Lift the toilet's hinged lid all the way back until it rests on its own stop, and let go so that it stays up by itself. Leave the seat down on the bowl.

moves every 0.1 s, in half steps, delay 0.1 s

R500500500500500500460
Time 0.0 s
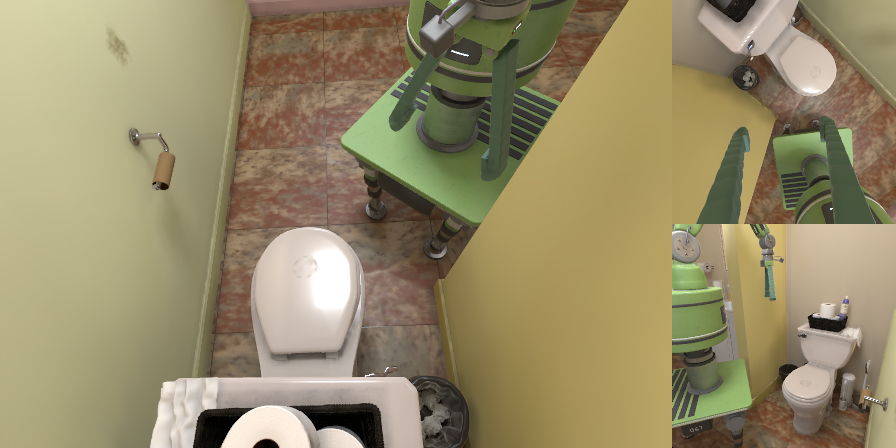C563 R537612340500600500422500563140e557455398

R494508504500502498460
R484522512498504496460
R469542523498510494500
R455562533496514492500
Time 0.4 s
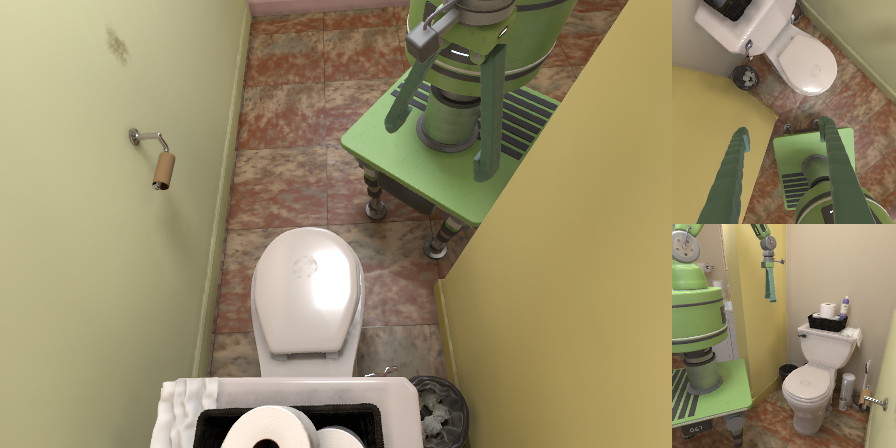C563 R534616342502600499424502565138e555456397

R447574538494516490460
R445576540494518490460
R445578540492520492460
R445578540492520492460
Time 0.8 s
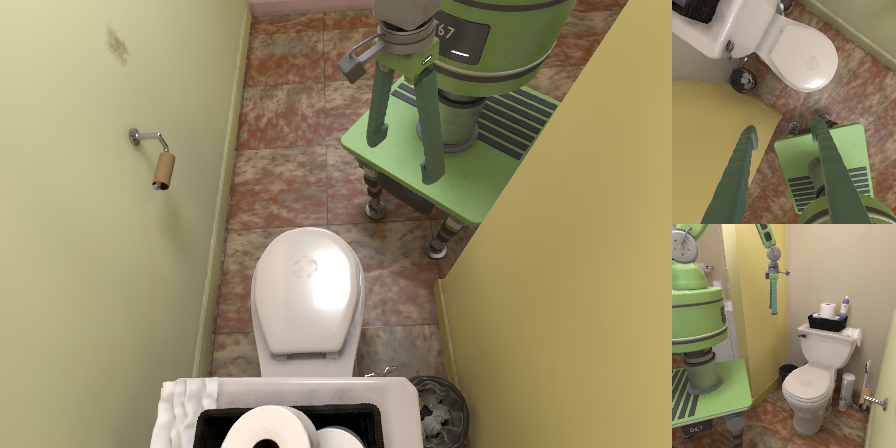C563 R523632350511599495433511574104e541463392

R443578540490518492460
R443578538490518492461
R445578538490520492500
R445580536488520494500
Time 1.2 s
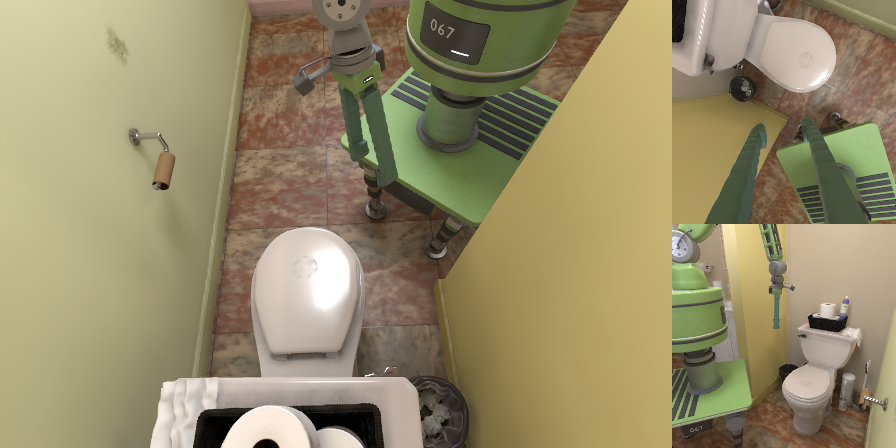C563 R510650359517597486446522582068e520475391

R445580536488520494500
R443580534488520496500
R443580532488518496500
R445580532488518498500
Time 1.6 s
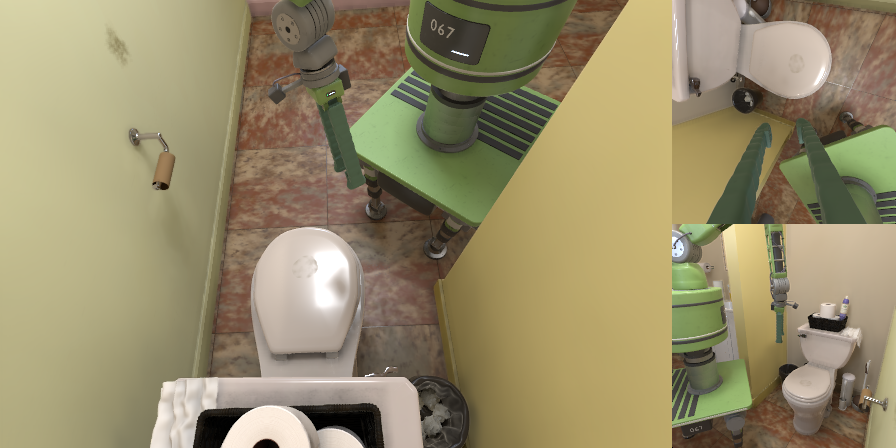C563 R498668367520594474461532586052e499492397

R443580532488518498500
R445580530488518500500
R445582530488518500500
R445584528488518500500
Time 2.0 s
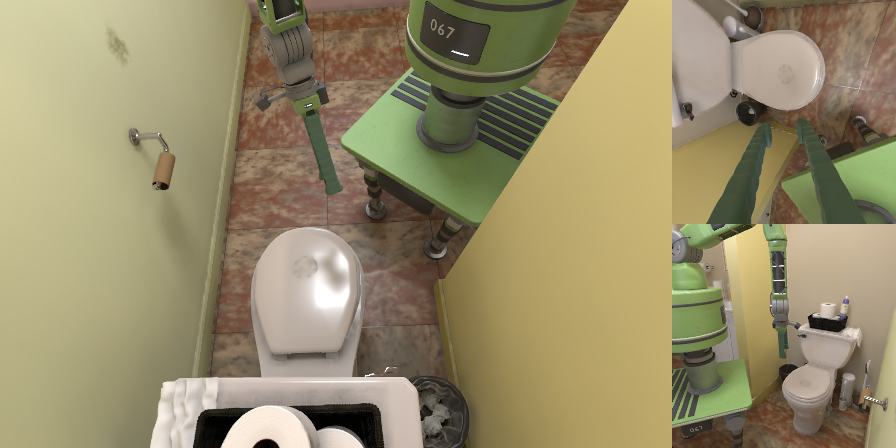C563 R486686374519591463474541587052e483512408

R445584526490516502500
R447586526490516504500
R447588524490516504500
R447588520492514504500
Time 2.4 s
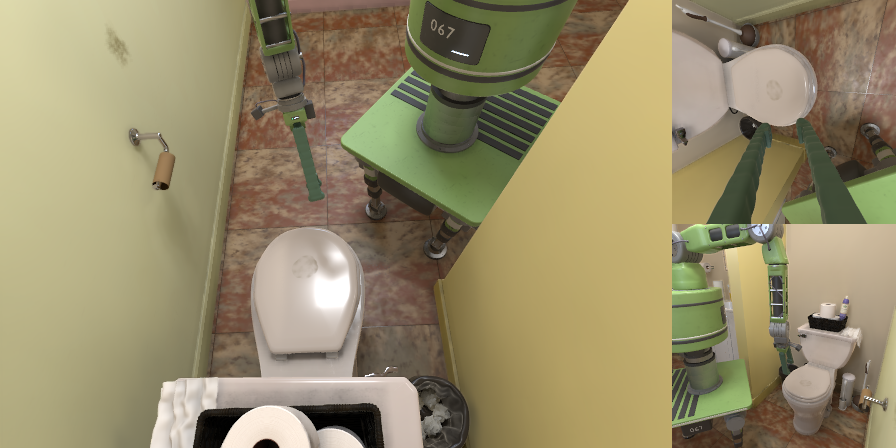C563 R476703380515588454483548586052e473534420

R452590515494512504500
R456594511494512504500
R460592503494510506500
R468586491494508506500
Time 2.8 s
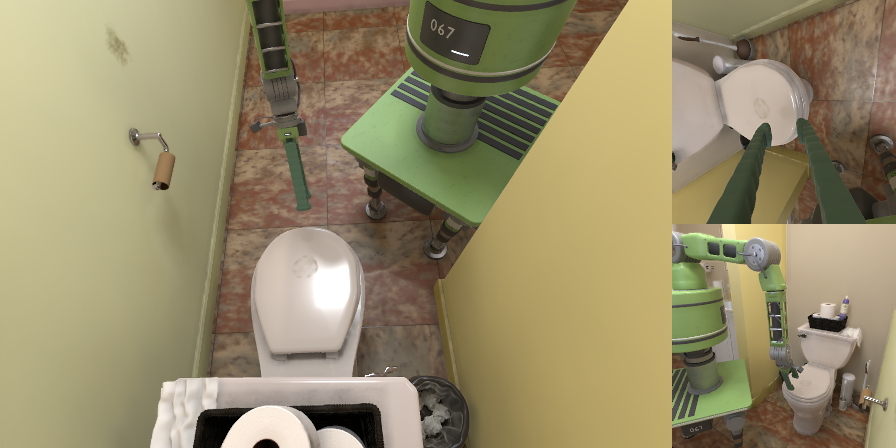C563 R464726383510584447491554584052e472558429

R478570483496506506500
R490546484498504506500
R496524488
R498508494500502502500
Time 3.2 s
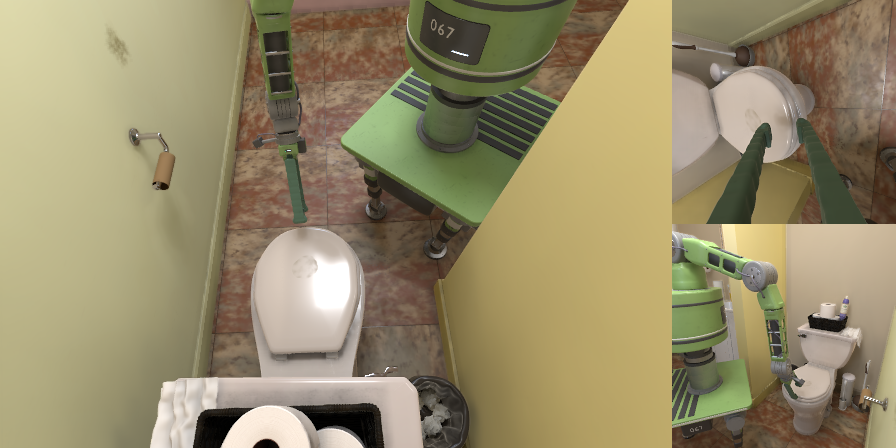C563 R461739381506583444492556582052e475576430

hold
R500500500
hold
R502508488
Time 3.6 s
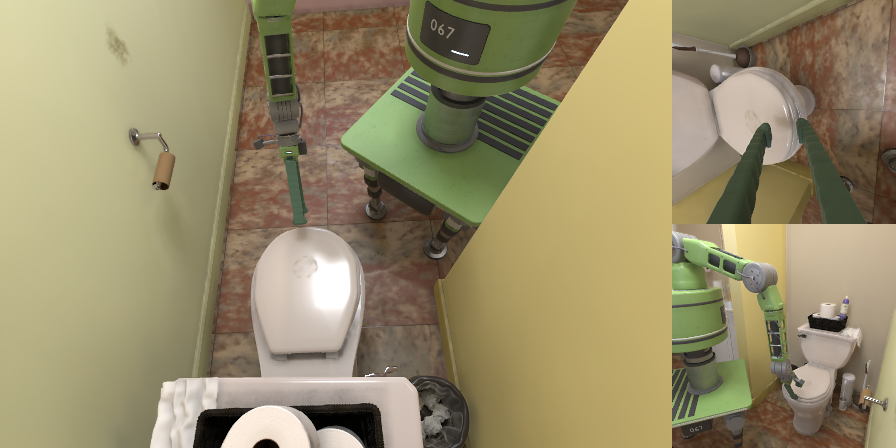C563 R460740380505583444493556582052e476577430

R509522470
R509530466
R503528474
R500520484
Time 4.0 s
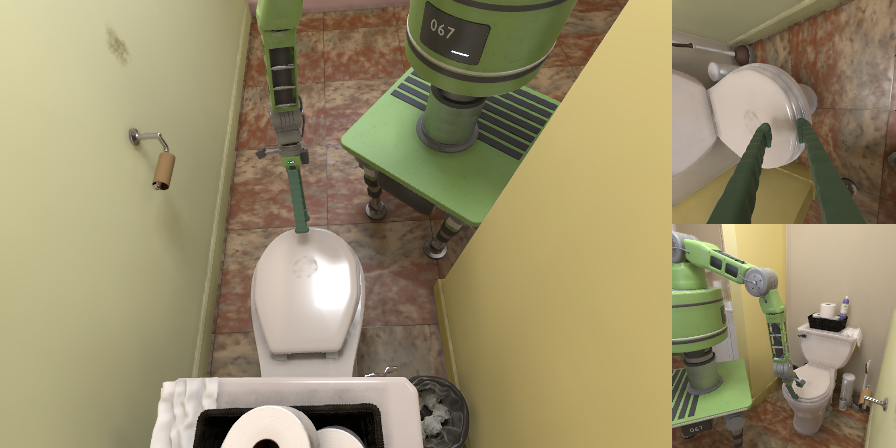C563 R462744375505583444493556583052e478581426

R500514490
R500510494
R500508496
R500508494
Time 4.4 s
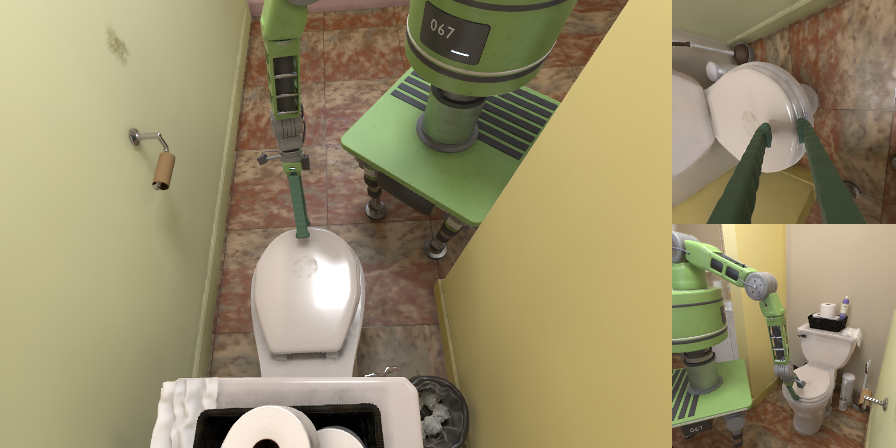C563 R462747373505583444493556582052e480585424

R500508494
R500506492
R500504490
R503504482
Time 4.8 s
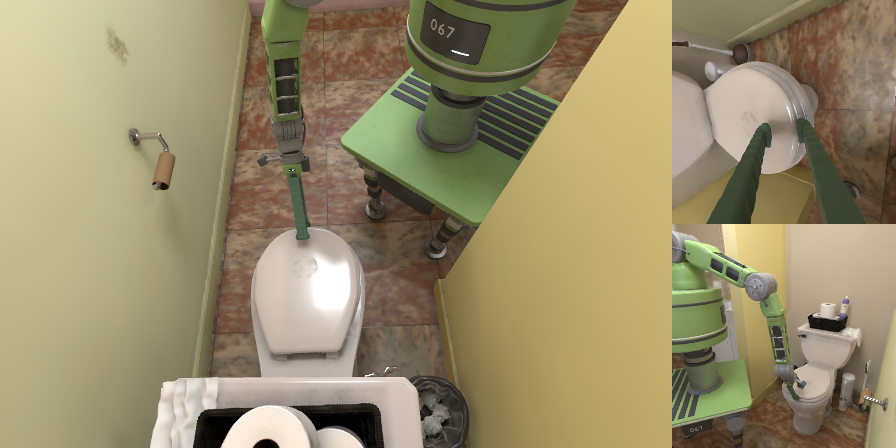C563 R462748372505583445493555583053e480586423

R503502476
R503502474
hold
hold
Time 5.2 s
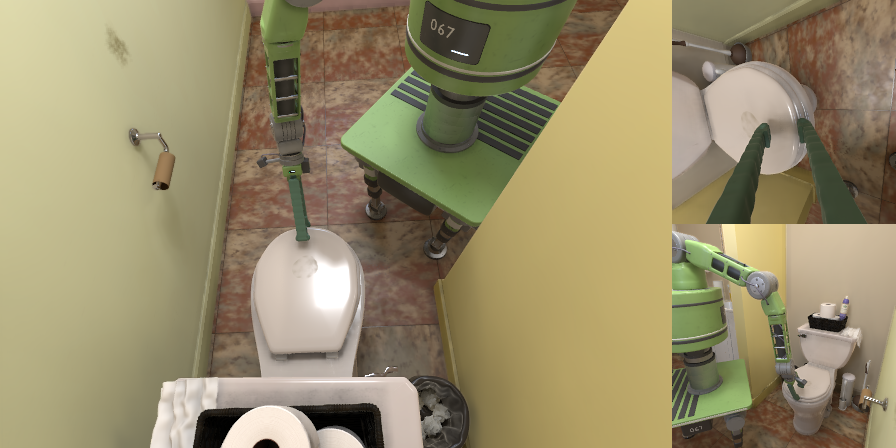C563 R462748371505584447493553584056e480584421

R503500476
R503492476492500500506
R503480476
R503460476
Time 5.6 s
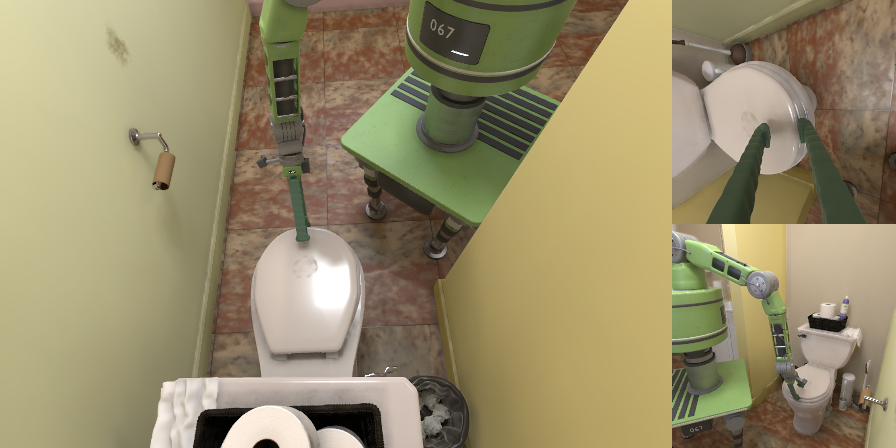C563 R462747371505585447492553584057e480584421

R503446474
R501432470492500498500
R501418466
R501406458492502498500
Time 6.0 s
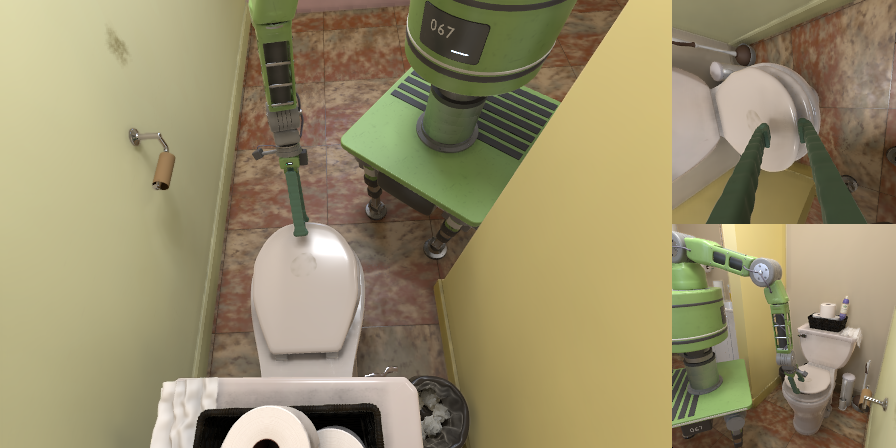C563 R462735370505585448493553585057e477572419

R501400452490502498500
R502400446488500498500
R502402442486500498500
R502404436480502497500
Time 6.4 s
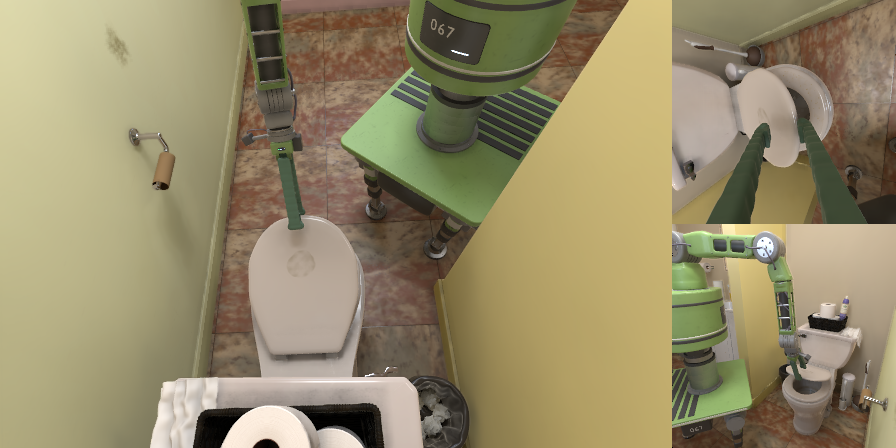C563 R462713364506585447494553584055e475551414

R502408432474502497500
R502410428468502497500
R502414424466502497500
R502418420466502497500
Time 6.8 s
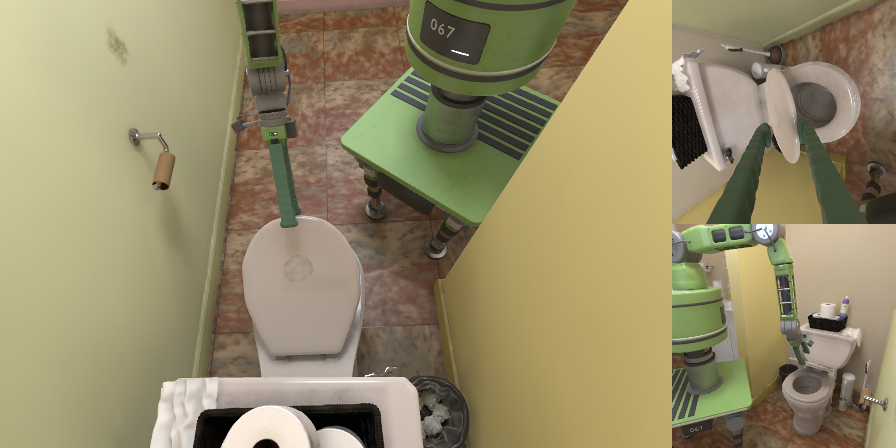C563 R462692352507576435497565576053e476535412

R502418426470502497500
R502426420476502497500
R503436414484500498500
R503452406494500498500
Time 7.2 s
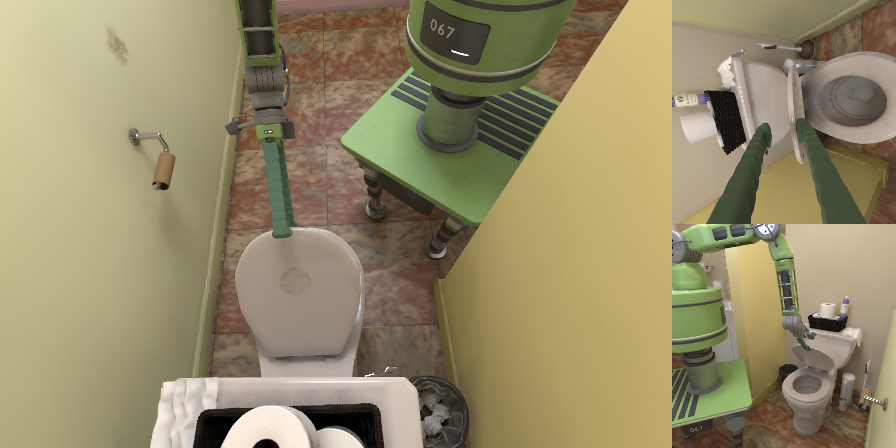C563 R463676335508562422499578562052e477531409

R505468398502502500500
R505484394510502500510
R505494396516502500500
R505500396520500501500
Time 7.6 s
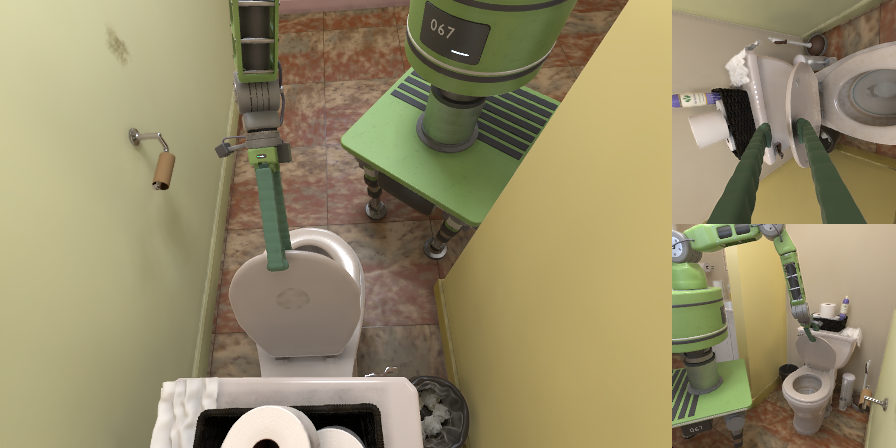C563 R464669313508566425500575566052e485525395

R507506396522500501500
R505504398524502501500
R503504404524502503500
R501502410522502503492
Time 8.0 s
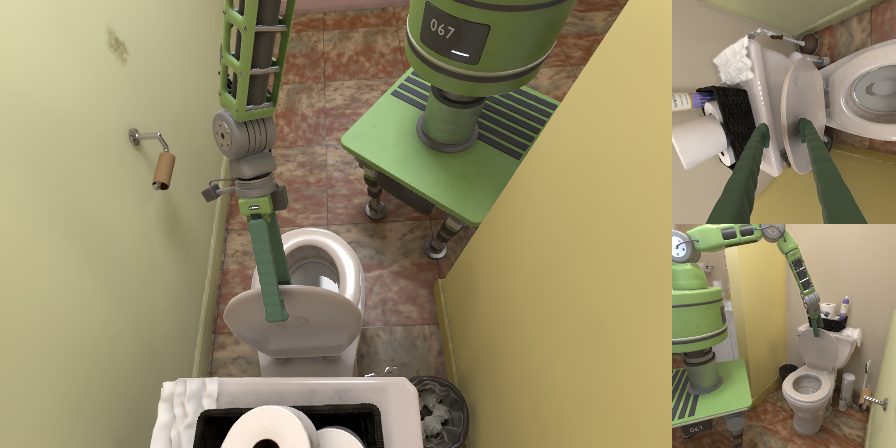C563 R465670291508578438500562578062e497524380

R500504416518502503500
R500504428512502502500
R500506440508502500500
R499506452504502500500
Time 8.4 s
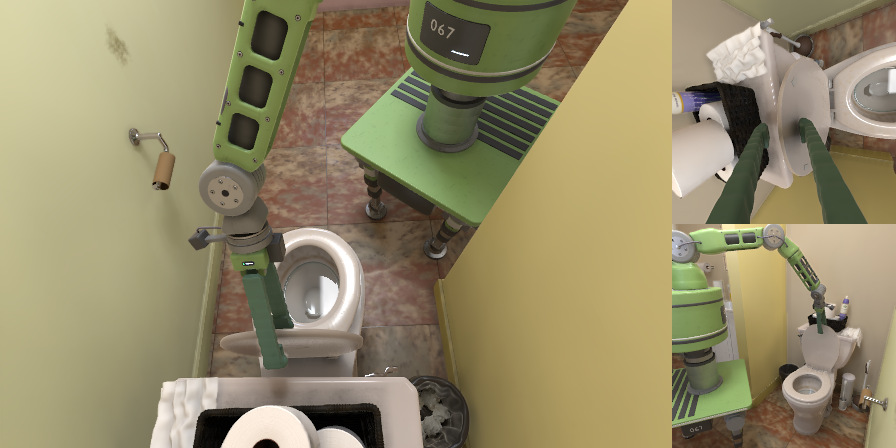C563 R466671274507585448499552586059e505531369

R501508460502502502500
R501506474
R500506484
hold
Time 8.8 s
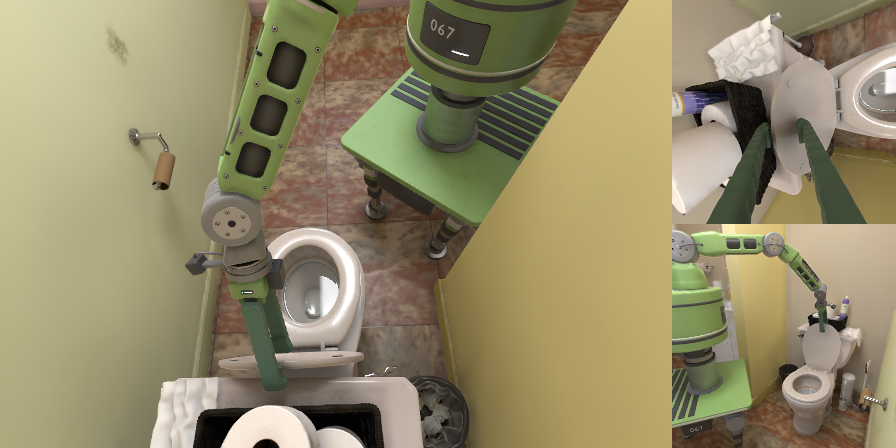C563 R466672266506587450500550587052e508539366

hold
R500500500
hold
R500498500500500498540
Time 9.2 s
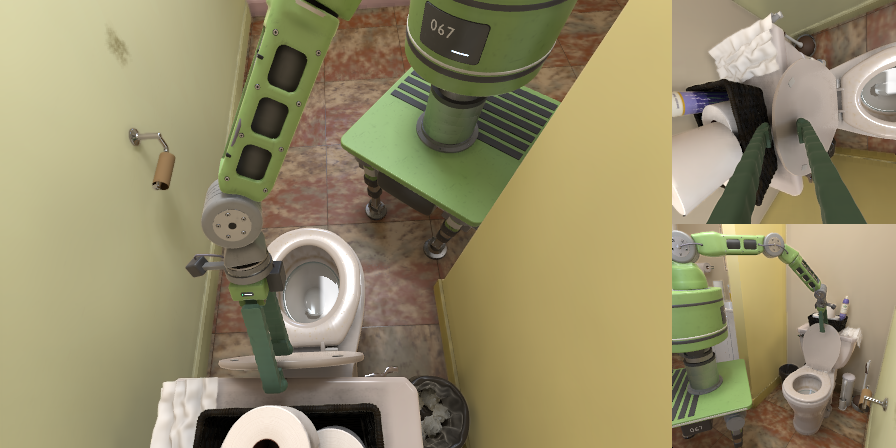C563 R466672265505586450500550587052e508540365

R500490506500500498540
R498478512500500500540
R497458524500500500540
R497438536500500500540
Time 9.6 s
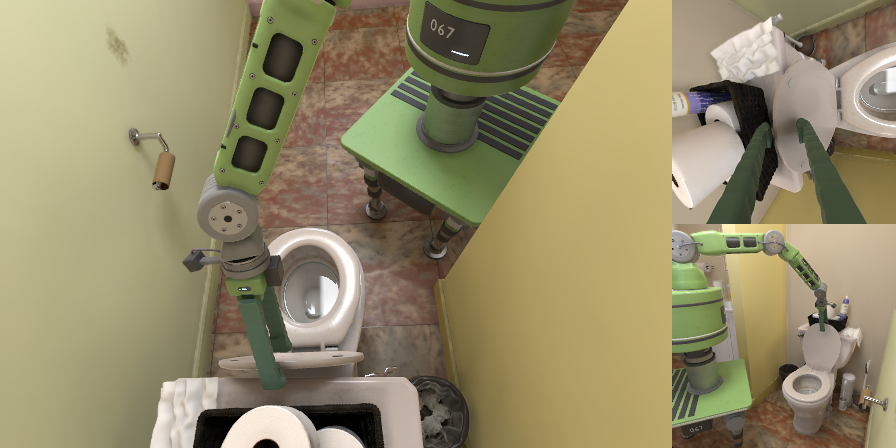C563 R466669267506586450500550586053e508537366

R495420546500500500540
R494412552502500500540
R494408554502500498540
R494408554502498498540
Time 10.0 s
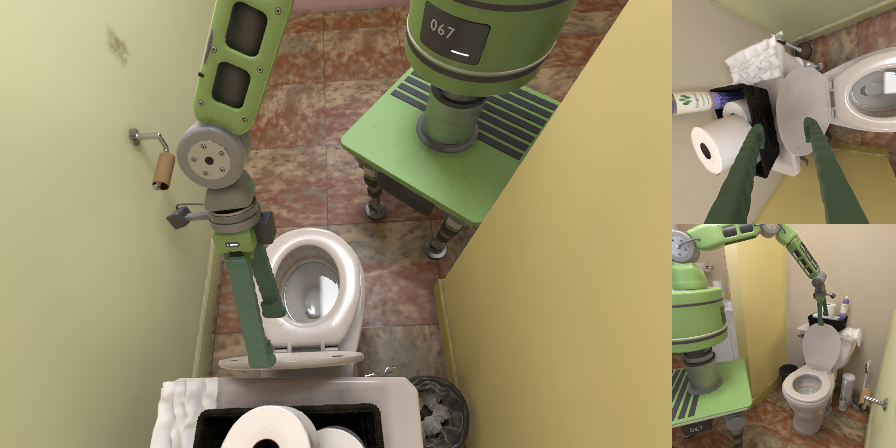C563 R465651277505586449500551586085e507517371

R494412552502498498540
R497420548502498498540
R497440536502500498532
R497462522
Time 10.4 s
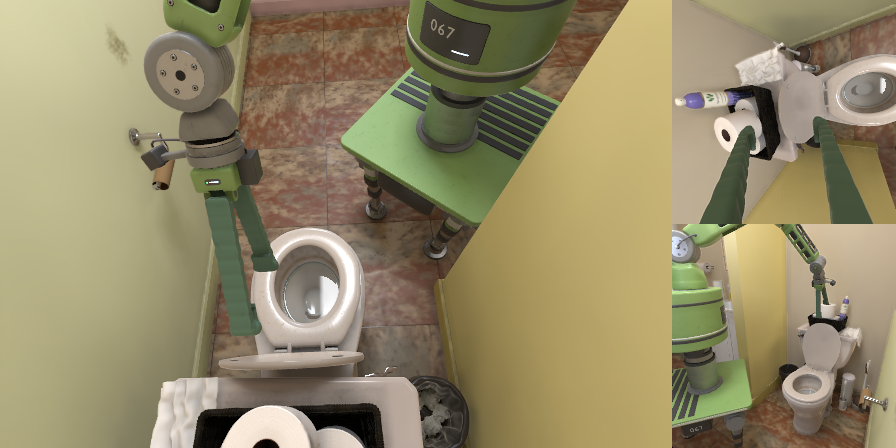C563 R463634287505586449500551586117e509498380

R498484510
R500496504502498500500
hold
hold
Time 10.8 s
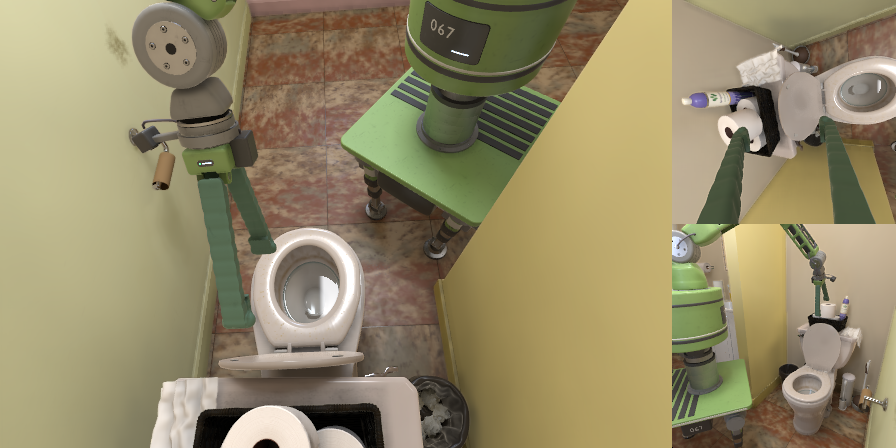C563 R463629290506586450500550586140e510494383

hold
hold
hold
hold
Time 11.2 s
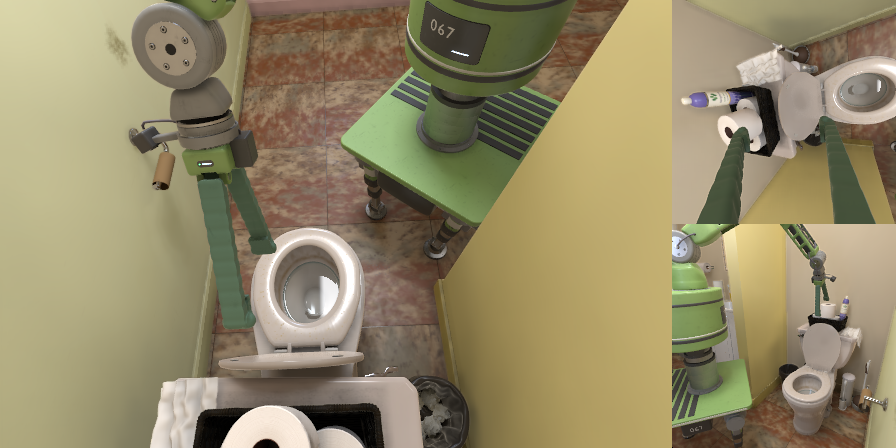C563 R463629290506586450500550587140e510494383

hold
hold
hold
hold
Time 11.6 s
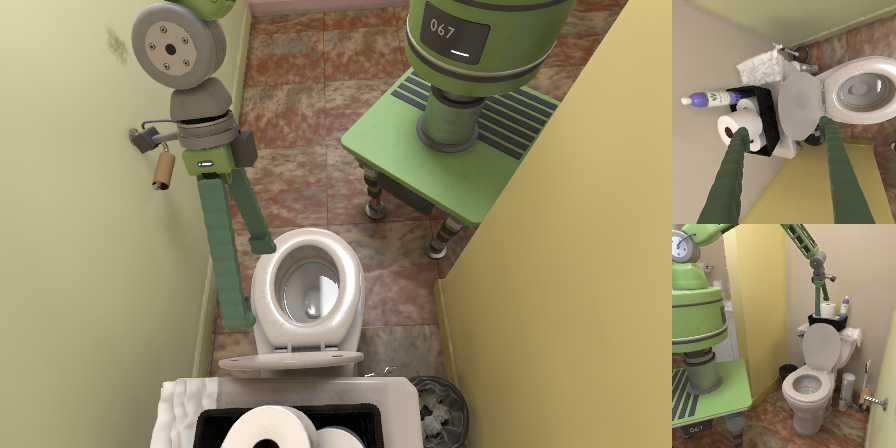C563 R463629290506586450500550587140e510494383

done
